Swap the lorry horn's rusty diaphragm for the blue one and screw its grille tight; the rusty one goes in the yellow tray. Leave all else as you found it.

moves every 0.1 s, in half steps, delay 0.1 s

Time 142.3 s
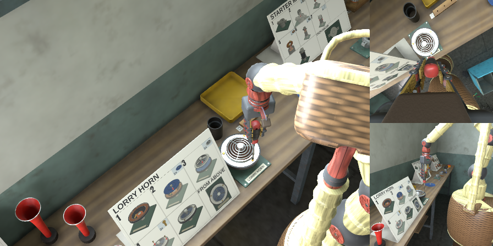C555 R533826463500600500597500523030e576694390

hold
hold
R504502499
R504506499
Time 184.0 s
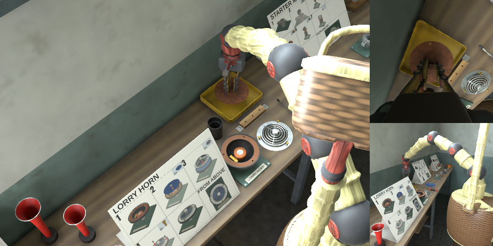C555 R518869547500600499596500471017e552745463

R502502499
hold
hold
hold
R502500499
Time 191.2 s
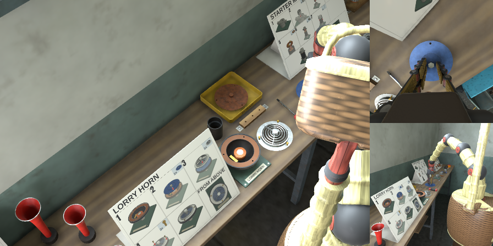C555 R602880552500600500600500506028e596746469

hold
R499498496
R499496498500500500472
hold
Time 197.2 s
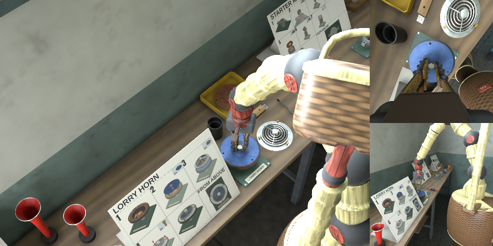C555 R522863474500600500596500470017e555708423

R503500497
R503502497
R505504497
R503504497
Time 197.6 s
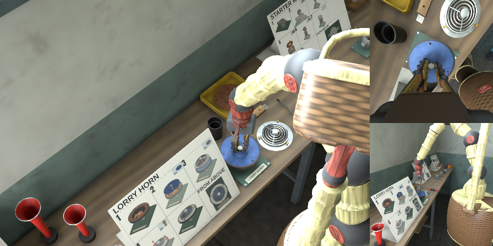C555 R522864474500600500596500470017e555709423

R503502497
hold
hold
R502500499500500500514
R502500499500500500504
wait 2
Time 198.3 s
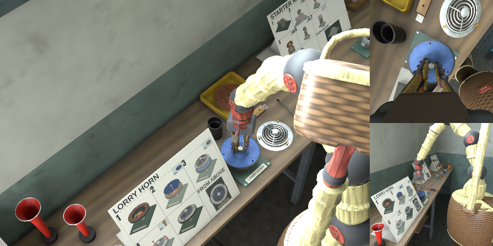C555 R522865474500600500596500470017e554709424

hold
hold
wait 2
R503486497500500500512
R506474500500500500518
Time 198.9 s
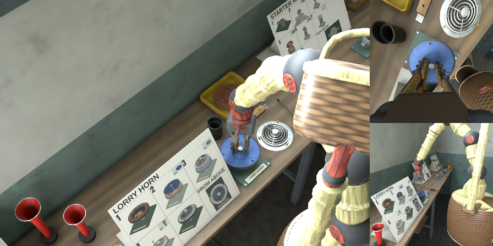C555 R522865474500600500596500470021e554709423

R515462510
R531456523
R553466542
R573484557
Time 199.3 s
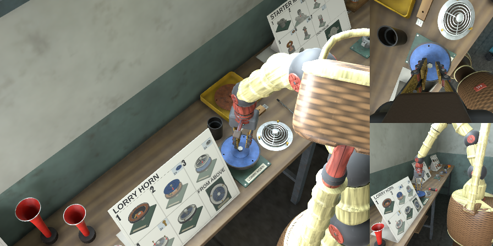C555 R527857477500600500596500471031e560705422

R586506566
R591522569
R592536564
R584540558
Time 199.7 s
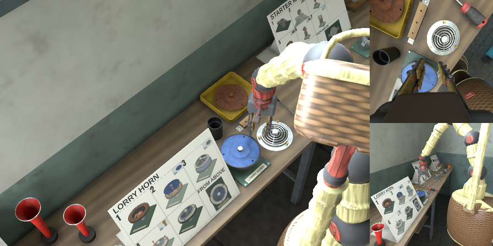C555 R542859490499600499596500470039e566708428

R566544544
R545544529
R525536514503502497500
R509522504
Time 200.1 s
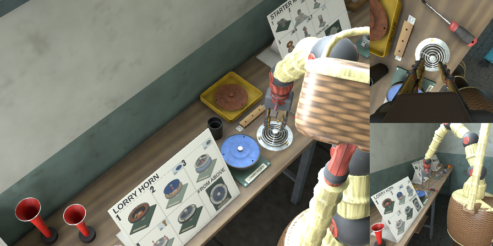C555 R557870500499600499595500470039e572716440

R501510498502500499500
hold
hold
hold
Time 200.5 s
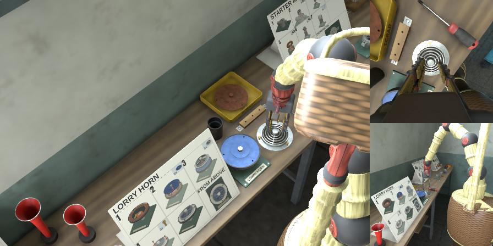C555 R558872500500600500595500470039e572717441

hold
hold
R498496499
hold
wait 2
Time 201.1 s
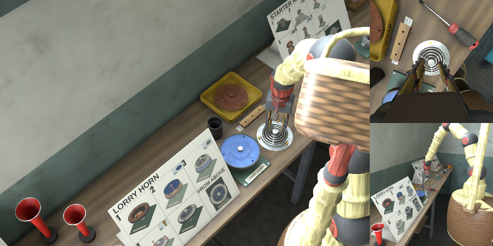C555 R557872500500600500595500470039e571717441

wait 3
R502500499
R502504499
R502510499
R504516499
R503518497
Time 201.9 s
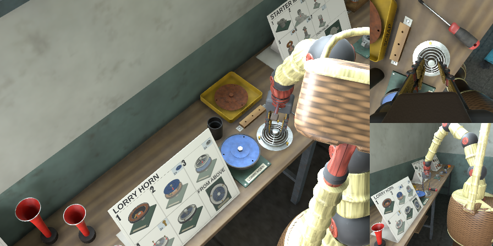C555 R558874500500600500595500470039e571719443

R501516498
R500510500
R501504498
R501500498
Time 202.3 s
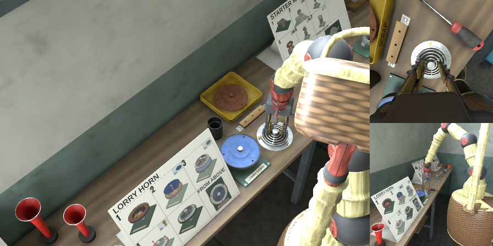C555 R558878501500600500595500470039e571721444

hold
R501498498500500500461
hold
hold
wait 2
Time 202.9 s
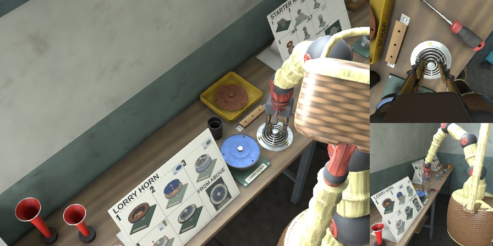C555 R558878500500600500595500470037e571721444

hold
hold
hold
hold
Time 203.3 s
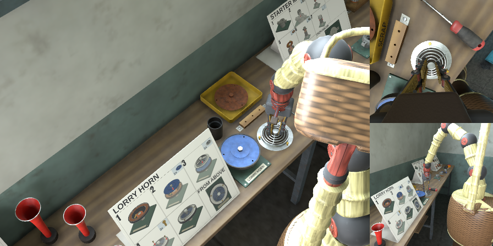C555 R558878500500600500595500470023e571721444

hold
hold
hold
R501494498
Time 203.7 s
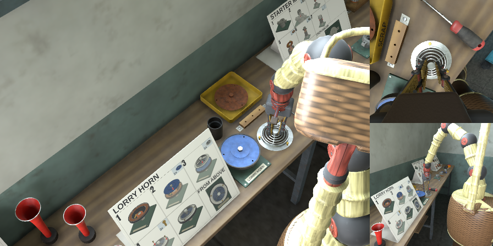C555 R558878500500600500595500470022e571721444

R501490498
R502482499
R500476500
R500468500
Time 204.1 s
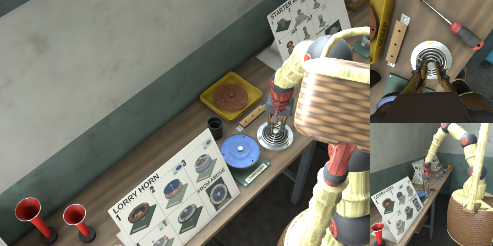C555 R558876500500600500595500470022e571719443

R502464499
R502468499
R501476498
R500486500
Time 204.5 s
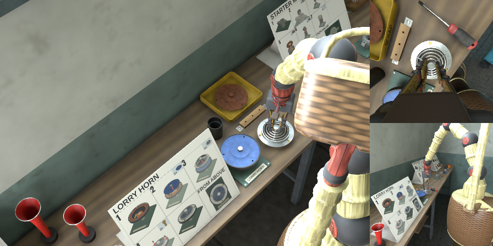C555 R558870500500600500595500470022e572716440

hold
hold
R501496498
hold
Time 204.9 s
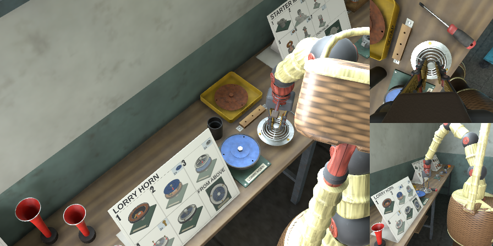C555 R558869501500600500595500470022e572716439

hold
hold
R503496497
hold
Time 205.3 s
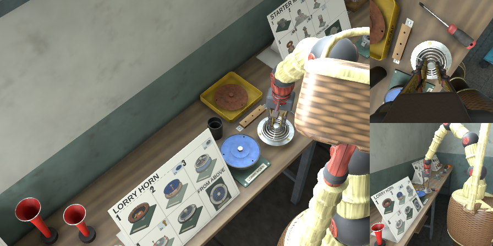C555 R558869500500600500595500470022e572715439

R501496498
hold
hold
R498484501
R494466502
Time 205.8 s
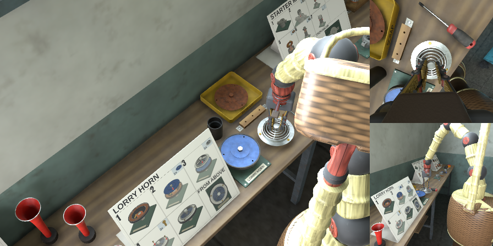C555 R558869500500600500595500470022e572715439

R485442500
R472426495
R454422481
R439430465500498500500
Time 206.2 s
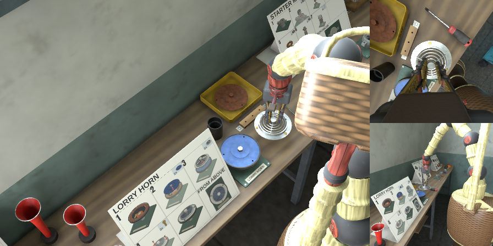C555 R553857500500600501595500470022e572710433

R427452445
R419474431
R419492420
R423500421
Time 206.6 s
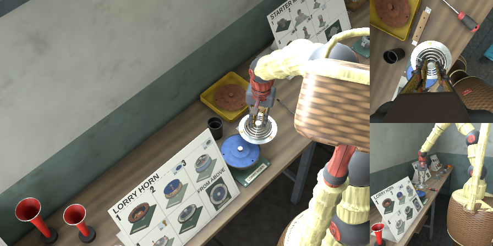C555 R534848486501600501596499471022e565703420

R436510432
R451518447499498502500
R473526468
R488528485
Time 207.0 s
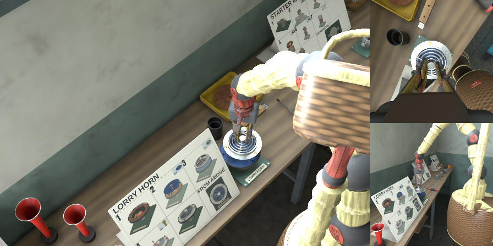C555 R523852475501600501596499471022e560703416

R498520494
R501510498
hold
hold
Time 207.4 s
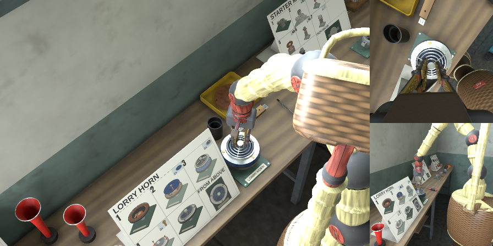C555 R522856474500600500596500471022e558705418

hold
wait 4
R504496501
hold
hold
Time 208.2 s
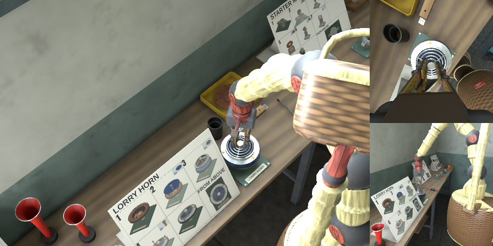C555 R522856474500600500596500471022e558705418

hold
R501496496500504500500
R503498495500506500500
R503502495
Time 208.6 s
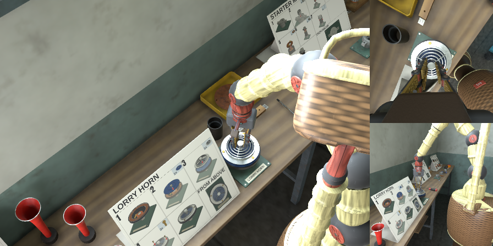C555 R522856474500600500595500469022e557705418

R503504497
R502506499
R502504499
hold
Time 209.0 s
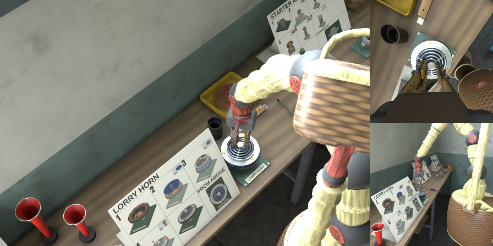C555 R522858474500600500595500469022e557706419

hold
hold
Re492500517
R502498499
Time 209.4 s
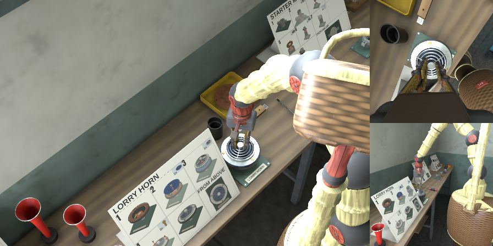C555 R522858474500600500595500469022e557706419

hold
hold
hold
hold
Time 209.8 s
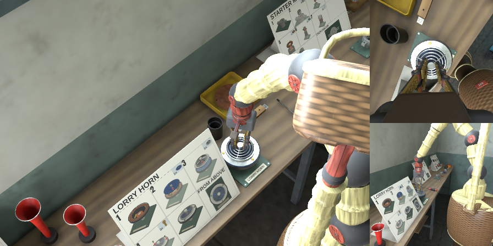C555 R522858474500600500595500469022e556706420

R502500499
R502504499
R502506499
R504506499
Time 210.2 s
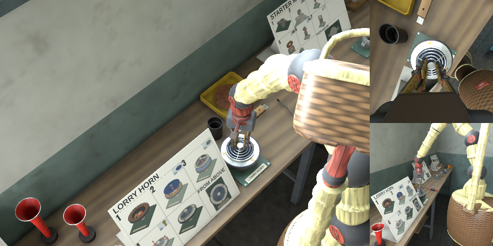C555 R522859474500600500595500469022e556706420

hold
hold
R503500497500500500514
R503500497500500500505
hold
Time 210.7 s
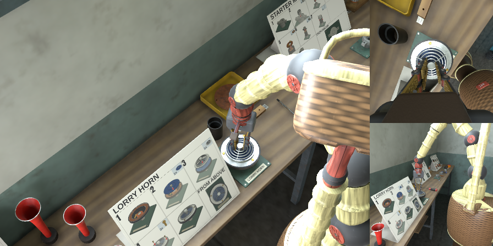C555 R522860474500600500595500469022e556707421

hold
hold
hold
hold
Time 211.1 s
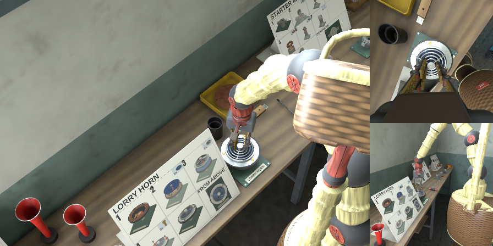C555 R522860474500600500595500469027e556707421

hold
R504490499500500500516
R504478501
R511462510503508505500
R524456520508516508527
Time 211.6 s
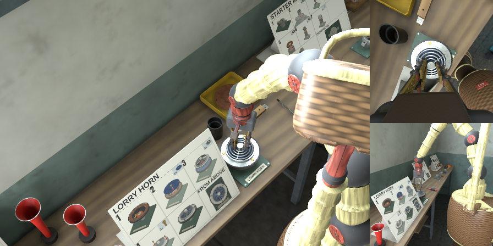C555 R522858474500600501595500468027e558704419

R545462544516530514500
R560476562523542523500
R567490573522548529500
R568496575520548530500
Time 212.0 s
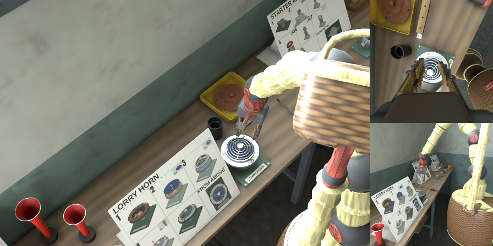C555 R530851483491599513586514451046e566701415

R565500572520546530500
R560500562518542528500
R559498557516536529500
R556496555516534529500
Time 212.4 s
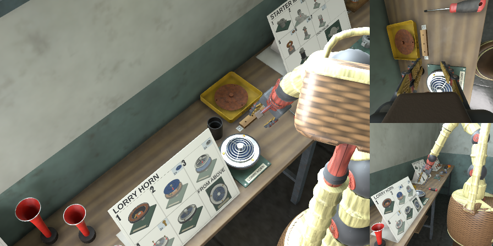C555 R545852499476591533556541428055e579707413

R560500554515536533500
R565502555513538540500
R574508551512540544500
R588516534513544555500
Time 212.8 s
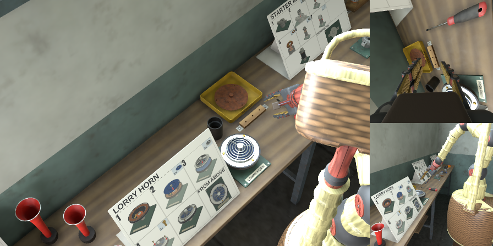C555 R559852511464579549522558422055e588722406

R601526514511546565500e552578501
R607534490510542570500e564560537
R608540471510538568500e575558554
R601542452509534570500e586568551
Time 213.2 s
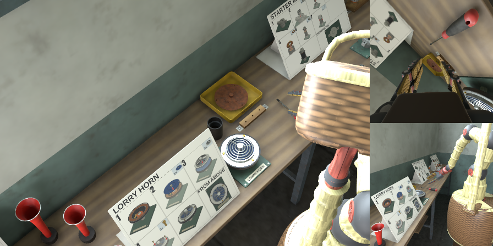C555 R580859512450555567469561427055e601736411

R588544435505530573500
R572544423503524574500
R555542421502516568500
R531548440502510553500
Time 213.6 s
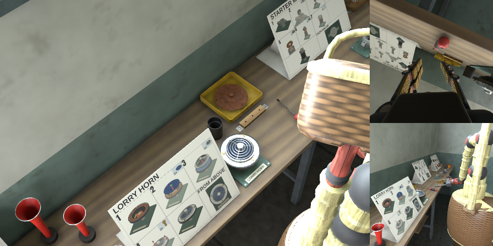C555 R597868498444524579429535439055e621755417

R513550465502506537500e560588538
R497544490501504520500e539566545
R489536507501502510500
R486522510e506528531
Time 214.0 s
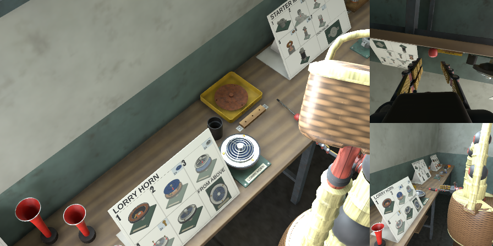C555 R600879493443510582420518442055e630770424

R489508507e507512527
Re504504515
hold
hold
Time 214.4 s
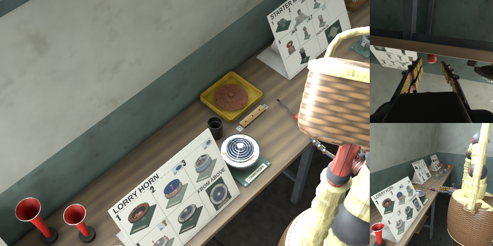C555 R599881495443509582420517442055e631771428

hold
hold
hold
R497498497
R495496497
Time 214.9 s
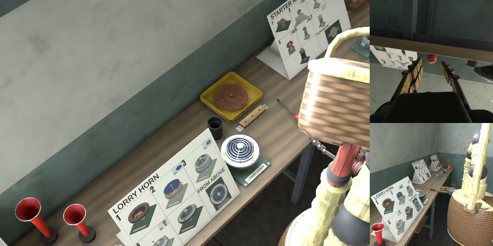C555 R599881495443509582420517442055e630771428

R495496497
hold
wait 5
R497498503
R492500508500500500492
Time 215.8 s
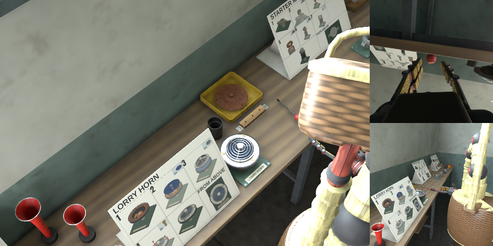C555 R598881495443509582420517443055e630771428

R483504521
R475506531
R469504539499500498500
R468504542499500498500
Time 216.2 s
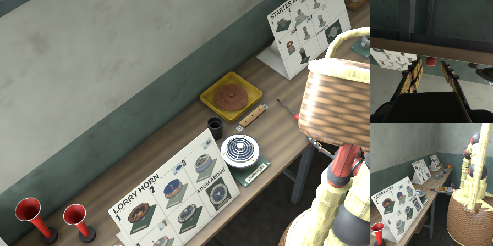C555 R594883500443510582420517442051e625773433

R471502537
R477502529
R486500516
R493498506
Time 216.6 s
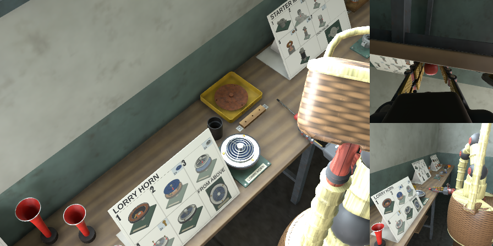C555 R589884509443510581420517442047e621774437

R498496501
hold
hold
R499498498500500500460
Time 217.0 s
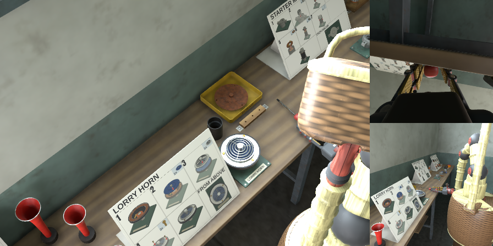C555 R588884509443510581420517442047e620774437

R499496498500500500460
R499496498500500500460
hold
hold
hold
